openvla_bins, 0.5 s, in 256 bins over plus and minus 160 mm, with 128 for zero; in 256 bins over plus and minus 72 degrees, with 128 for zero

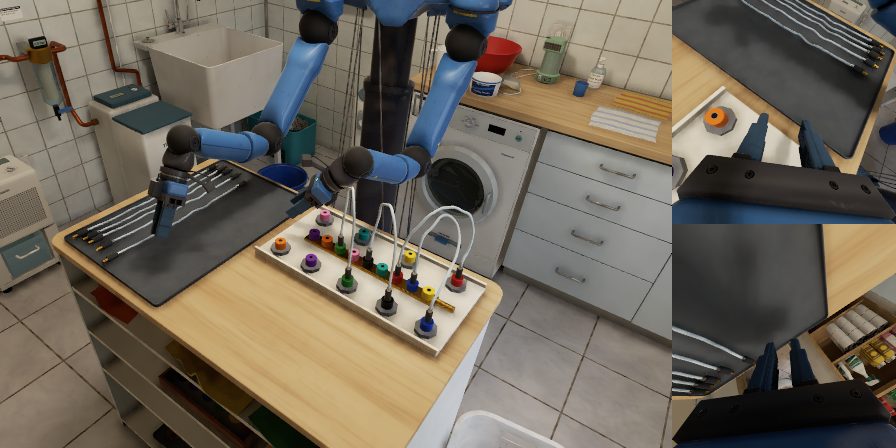R -420 17 1164, -26 97 3, 62 19 -76, 21. L -110 -45 1295, -74 47 48, 15 -58 80, 44. Base. Camera 820, 5 -80 -60

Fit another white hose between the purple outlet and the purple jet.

44 124 133 134 91 147 56 93 129 147 127 138 135 118 128 128 128
